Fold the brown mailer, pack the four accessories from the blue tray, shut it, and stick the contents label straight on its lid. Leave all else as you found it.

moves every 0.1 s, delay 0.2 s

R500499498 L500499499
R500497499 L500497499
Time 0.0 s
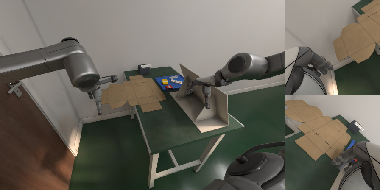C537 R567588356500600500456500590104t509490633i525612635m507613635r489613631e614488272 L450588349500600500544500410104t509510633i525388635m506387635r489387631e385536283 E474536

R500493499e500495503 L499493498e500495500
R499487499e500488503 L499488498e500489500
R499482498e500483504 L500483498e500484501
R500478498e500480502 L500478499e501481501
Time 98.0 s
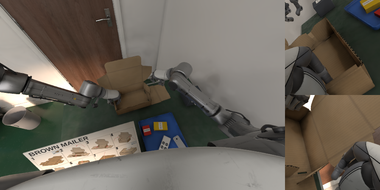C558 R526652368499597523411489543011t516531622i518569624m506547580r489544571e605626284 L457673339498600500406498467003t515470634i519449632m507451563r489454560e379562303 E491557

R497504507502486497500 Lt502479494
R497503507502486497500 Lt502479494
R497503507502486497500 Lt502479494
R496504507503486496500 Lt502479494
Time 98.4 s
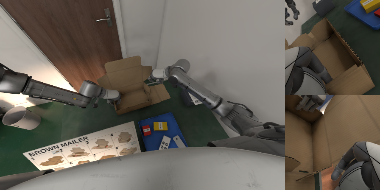C558 R524654372499596526403493523010t517532622i518569624m506547580r489544572e607620291 L457673339498600500406498467003t515470634i519449632m507451563r489454560e379562303 E491557

R497504507503486496500 Lt502479494
R497505506502487497500 Lt502479494
R497514504501491498500 Lt502479494
R498525500 Lt502479494
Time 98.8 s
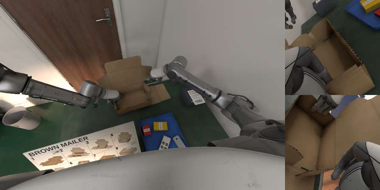C558 R522656375499595530400498502010t517532622i518569624m506547580r489544572e607614299 L457673339498600500406498467003t515470634i519449632m507451563r489454560e379562302 E491557

R497529498 Lt502479494
R496528496 Lt502479494
R492518493 Lt502479494
R489508490 Lt502479494
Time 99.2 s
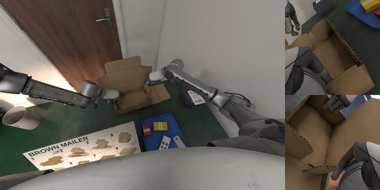C558 R521665375498595531400500494010t517532622i518569624m506547580r489544572e605615300 L457673339498600500406498467003t515470634i519449632m507451563r489454560e379562302 E491557

R485501489e490510495 Lt502479494
R484500489 Lt502479494
R484500491 Lt502479494
R483500493 Lt502479494
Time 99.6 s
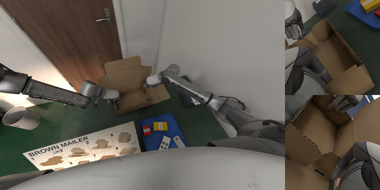C558 R516670372498595531400500494010t517532622i518569624m506547580r489544572e601619297 L457673339498600500406498467003t515470634i519449632m507451563r489454560e379562302 E491557

R483500496 Lt502479494
R482500499 Lt502479494
R482500502 Lt502479494
R482500505 Lt502479494
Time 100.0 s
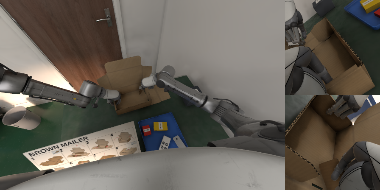C558 R509670369498595531400500494010t517532622i518569624m506547580r489544572e597622297 L457673339498600500406498467003t515470634i519449632m507451563r489454560e379562303 E491557

R483500507 Lt502479494
R485499508 Lt502479494
R491499507 Lt502479494
Lt502480495
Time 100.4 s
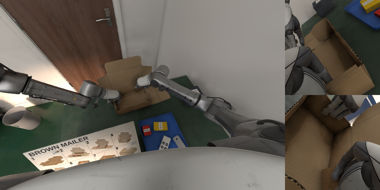C558 R501670370498595531400500494010t517532622i518569624m506547580r489543572e590623300 L457673339498600500406498467003t515470634i519449632m507451563r489454560e379562302 E491557

Lt502480495
R500500500 Lt502480495
Lt502480494
Lt502480494
Lt502480494
Re488510492 Lt502480494
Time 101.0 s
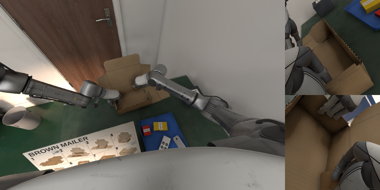C558 R498670372498595531400500494010t517532622i518569624m506547580r489543571e588623302 L457673339497600500406498467003t515469634i519449632m507451563r489454560e380562303 E491557

R499499501r500501500e476521482 Lt502480495
Re469524479 Lt502480495
R500500500e466522479 Lt502480495
Re463519479 Lt502480494
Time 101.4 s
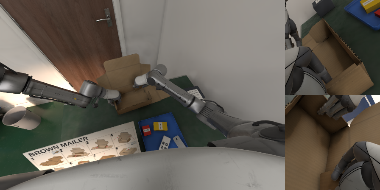C558 R498670372498595531400500494010t517532622i518569624m506547580r489544571e583627298 L457673339497600500406498467003t515469634i519449632m507451563r489454560e379562303 E491557

Rr501500500e466514483 Lt502480494
Lt502480494
Lt502480494
Lt502480494
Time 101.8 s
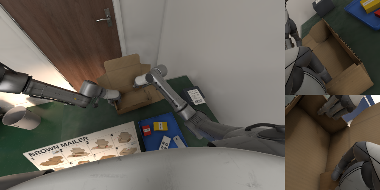C558 R498670372497595531400499493010t517532622i518569624m506547580r490544571e569635289 L457673339498600500406498467003t515469634i519449632m507451563r489454560e380562303 E491557

Lt502480494
Lt502480494
R503495499r500500501 Lt502480494
R507484497e502500500 Lt502480494
R511475495499500500500 Lt502480494
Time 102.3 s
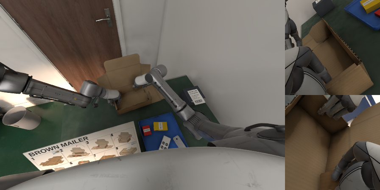C558 R498670372498595531400500493010t517532622i518569624m506547580r490544571e568636289 L457673339498600500406498467003t515469634i519449632m507451563r489454560e380562303 E491557

R514473495498499501500r499500500 Lt502480494
R520477497495497502500 Lt502480494
R530485499490494505500 Lt502480495
R536492501486491507500 Lt502480495
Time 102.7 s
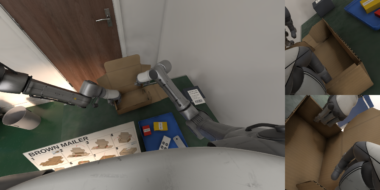C558 R503659370497595530400499492010t517532622i518569624m506547580r489544572e571635289 L458673339498600500406498467003t515469634i519448632m507451563r489454560e380562303 E491557

R538496503485489507500e520484519 Lt502480494
R539499504485489507500e516483520 Lt502480494
R541503504485490508500 Lt502480494
R543508505488491507500 Lt502480494
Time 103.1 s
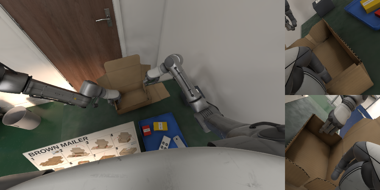C558 R517657369485598510403487480010t517532622i518569624m506547580r489544572e580630294 L457673339497600500406498467003t515469634i519449632m507451563r489454560e379562303 E491557

R546517506492493504500 Lt502480494
R546525507496495501500 Lt502480494
R544530506498497499500 Lt502480494
R536533505497498497500 Lt502480494
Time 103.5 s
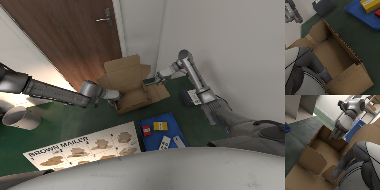C558 R535662371476597494407476472010t517532622i518569624m506547580r489544572e587623300 L457673339497600500406497467003t515469634i519449632m507451563r489454560e379562302 E491557

R520538504494499494500 Lt502480494
R508535502494499492500 Lt502480494
R501525500497499494500 Lt502480495
R498513499499500497500 Lt502480495
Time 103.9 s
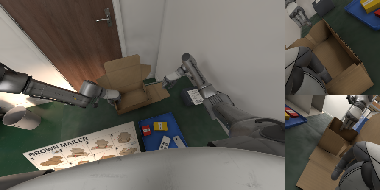C558 R548678373481597486407478471010t517532622i518569624m506547580r489544572e588619305 L457673339497600500406497467003t515469634i519449632m507451563r489454560e379562302 E491557

R499505499 Lt502480494
Lt502480494
Lt502480494
Lt502480494
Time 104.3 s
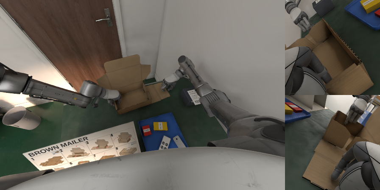C558 R548683373485598484406481471009t517532622i518569624m506547580r489544572e585618309 L457673339497600500406498467003t515469634i519449632m507451563r489454560e379562302 E491557

R498501502500499500500t500499501 Lt502480494
R494500508500497500500 Lt502480494
R491500510500496500500 Lt502480495
R490500505 Lt502480495
R491500499 Lt502480494
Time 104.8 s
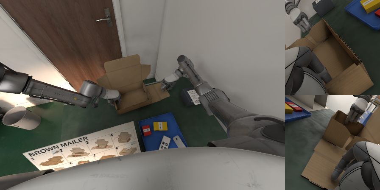C558 R547683374486598484407481469009t517533622i518569624m506547580r489544572e583616311 L457673339497600500406497467003t515469634i519449632m507451563r489454560e379562303 E491557

R493500497t500499501 Lt502480494
R495500498500500501500t500501501 Lt502480494
R496498498500500502500t501503501 Lt502480494
R497496499499500503500t501504500 Lt502480494
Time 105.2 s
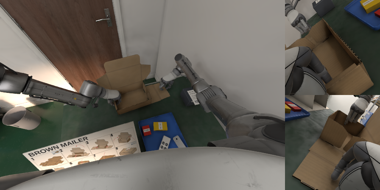C558 R545682375487598484407482467013t516528622i518569624m506547580r489544572e581615313 L457673339497600500406497467003t515469634i519449632m507451564r489454560e379562303 E491557

R498495499t501506499 Lt502480494
R498494500t501507499 Lt502480495
R498493499500500501500t502508498 Lt502480495
R498494499500500502500t502509498 Lt502480494
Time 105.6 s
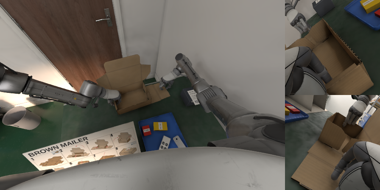C558 R544681375484597483408479468015t516527624i518569624m506547580r489544572e581615312 L457673339497600500406497467003t515469634i519449632m507451563r489454560e379562302 E491557

R498496499t502510497 Lt502480494
R501500500t502510497 Lt502480494
R507504502500500499500t502510497 Lt502480494
R509507503t502509497 Lt502480494
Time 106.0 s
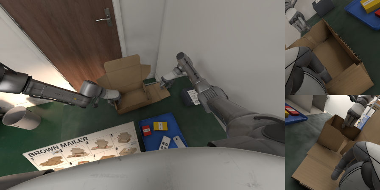C558 R545679375483597483408478468014t516528624i518569624m506547580r489544572e582615312 L457673339497600500406497467003t515469634i519449632m507451563r489454560e379562302 E491557

R504508501 Lt502480495
R499507499t499497501 Lt502480495
R497504498t499494502 Lt502480494
R495501498 Lt502480494
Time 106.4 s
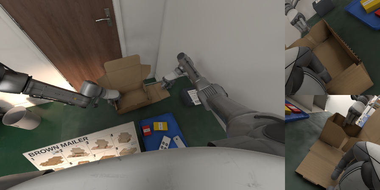C558 R547682376483597483408479468003t518538620i518569624m506547580r489544572e581613314 L457673339497600500406498467003t515469634i519449632m507451563r489454560e379562302 E491557

R492500496500500501500t499495502 Lt502480494
R492501496502500503500t499496502 Lt502480494
R494502496506500505500t499497502 Lt502480494
R496501496507500506500 Lt502480494
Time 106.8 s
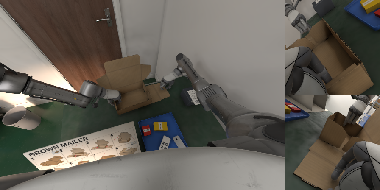C558 R546682376483597483408479468009t517533621i518569624m506547580r489544572e581614314 L457673339497600500406498467003t515469634i519449632m507451563r489454560e379562303 E491557

R498500497504500506500 Lt502480494
R499498499500500506500t500500501 Lt502480494
R500494499498500507500t500501501 Lt502480495
R500493500498500506500 Lt502480495
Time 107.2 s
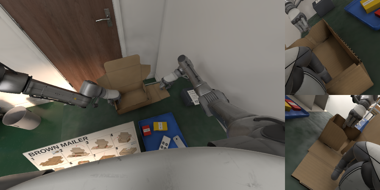C558 R544681375477597491409475466012t516530622i518569624m506547580r489544572e584618309 L457673339497600500406498467003t515469634i519449632m507451563r489454560e379562303 E491557

R501495500t500502500 Lt502480494
Rt500501499 Lt502480494
R500499499t500501499 Lt502480494
Lt502480494
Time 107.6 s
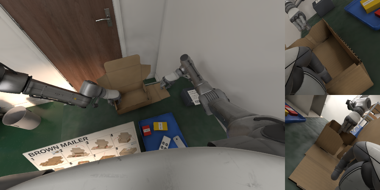C558 R544679375470595489412468466011t516531623i518569624m506547580r489544572e584617310 L457673339497600500406497467003t515469634i519449632m507451563r489454560e379562302 E491557

R503500500500500498500 Lt502480494
R509502502502500494500 Lt502480494
R510505503501500491500 Lt502480494
R505509502496500489500 Lt502480495
R500509501493500490500 Lt502480495
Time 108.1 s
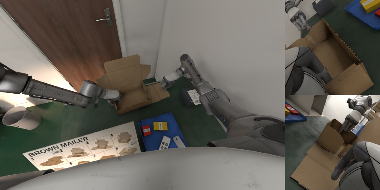C558 R546679375474596490410472466010t517532622i518569624m506547580r489544572e585617310 L457673339497600500406498467003t515469634i519449632m507451563r489454560e379562302 E491557

R497504499 Lt502480494
R496501497 Lt502480494
R493501496 Lt502480494
R492501496 Lt502480494
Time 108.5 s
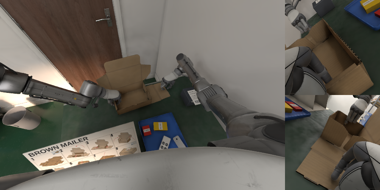C558 R547683376486598484407481467010t517532622i518569624m506547580r489544572e582614313 L458673339498600500406498467003t515469634i519449632m507451563r489454560e380562302 E491557

R493500497 Lt502480494
R495499497 Lt502480494
R496498498499500502500 Lt502480494
R498496499t501505500 Lt502480495
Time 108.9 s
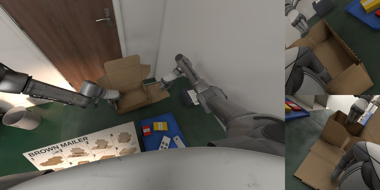C558 R545682375486598484407482467013t516529622i518569624m506547580r489544572e581616312 L457673339497600500406497467003t515469634i519449632m507451563r489454560e379562302 E491557

R498495499t501506500 Lt502480495
R499495499t501507499 Lt502480494
Rt501508498 Lt502480494
Lt502480494
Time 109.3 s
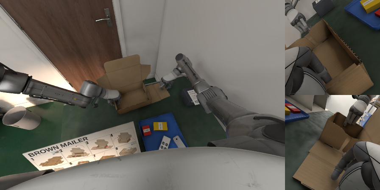C558 R545681375485597483407480468014t516528624i518569624m506547580r489544572e582616312 L457673339497600500406497467003t515469635i519449632m507451563r489454560e379562302 E491557

Rt502508498 Lt502480494
Lt502480494
R497498499500500501500t502509497 Lt502480495
R497495499499500502500 Lt502480495
R500496500t502510497 Lt502480494
R507502502500499500500 Lt502480494
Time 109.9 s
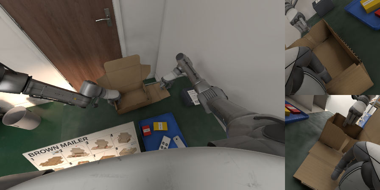C558 R545680375485597483407480468012t516529623i518569624m506547580r489544572e582615312 L457673339497600500406497467003t515469634i519449632m507451563r489454560e379562302 E491557

R509506502 Lt502480494
R503508501 Lt502480494
R499507499t499496501 Lt502480494
R498504498t499494502 Lt502480495
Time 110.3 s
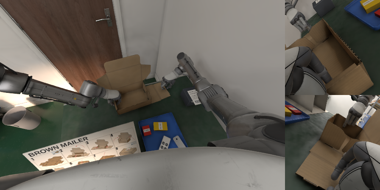C558 R548681376484597482408479467004t518538621i518569624m506547580r489544572e582614314 L457673339497600500406498467003t515469634i519449632m507451563r489454560e379562302 E491557

R499501499t499494502 Lt502480495
Rt499496501 Lt502480494
Rt499496501 Lt502480494
R499499499501500499500t499493501i500502500 Lt502480494
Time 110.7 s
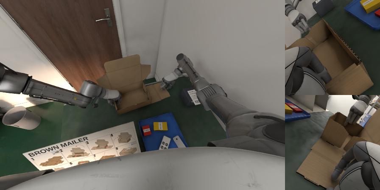C558 R547683376484597483408479467007t517535621i518569624m506547580r489544572e581613314 L457673339497600500406498467003t515469635i519449632m507451563r489454560e379562302 E491557

R497498498t498488501i499506500 Lt502480494
R496497498501500499500t498487501i499506500 Lt502480494
R497498499t498489501 Lt502480494
R499500499t499495500 Lt502480494
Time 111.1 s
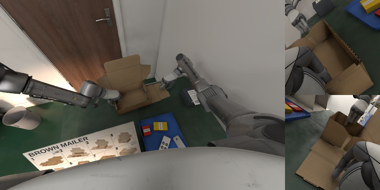C558 R546682375485598484408481467017t516527622i518573624m506547580r489544572e581614313 L457673339497600500406498467003t515469634i519449632m507451563r489454560e379562302 E491557

R499501499t500499500 Lt502480494
R499502499t500501500 Lt502480494
R498502499 Lt502480494
R496502498t500502501 Lt502480495
R493502496t501503501 Lt502480495
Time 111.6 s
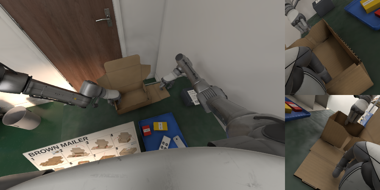C558 R546682375486598484407481467024t515521622i517576624m506547581r489544572e582615313 L457673339497600500406498467003t515469634i519449632m507451563r489454560e379562302 E491557

R492502496 Lt502480494
R493501496t501504501 Lt502480494
R495500497499500501500 Lt502480494
R498498498499500502500t501505500 Lt502480494
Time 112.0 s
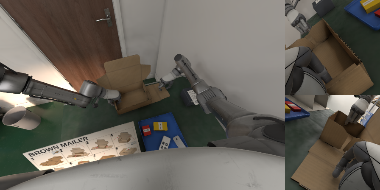C558 R544682375486598485407482467023t515522622i517576624m506547581r489544572e581616312 L457673339497600500406498467003t515469634i519449632m507451563r489454560e379562303 E491557

R499496498499500502500t501507500 Lt502480494
R499495499t502508499 Lt502480494
R499495499499500501500 Lt502480495
Rt502508498 Lt502480495
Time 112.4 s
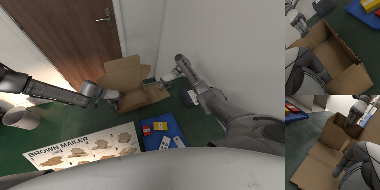C558 R543681374485597484408480467024t515521624i517576624m506547581r489544572e581616311 L457673339497600500406497467003t515469634i519449632m507451563r489454560e379562302 E491557

Rt502509498 Lt502480494
Rt502509498 Lt502480494
Rt502509498 Lt502480494
R497498498t502510497 Lt502480494
R497496498 Lt502480494
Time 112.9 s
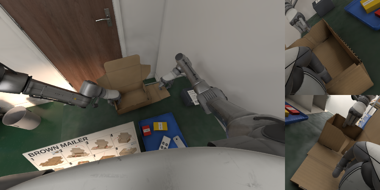C558 R543680374484597483408480468022t515523623i517576624m506547581r489544572e582616311 L457673339497600500406497467003t515469634i519449632m507451563r489454560e379562302 E491557

R497495498t502510497 Lt502480495
R497495498t502510498 Lt502480495
R496495498t502511498 Lt502480494
R496496498 Lt502480494
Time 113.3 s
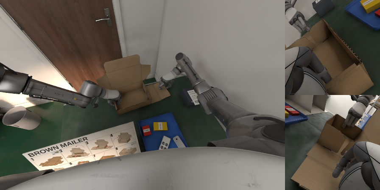C558 R543679374484597483408480468022t515523622i517576624m506547581r489544572e582616311 L457673339497600500406497467003t515469634i519449632m507451563r489454560e379562302 E491557

R497499498 Lt502480494
R498505499t502511498 Lt502480494
R501508500t502511498 Lt502480494
R505505501t502511498 Lt502480495
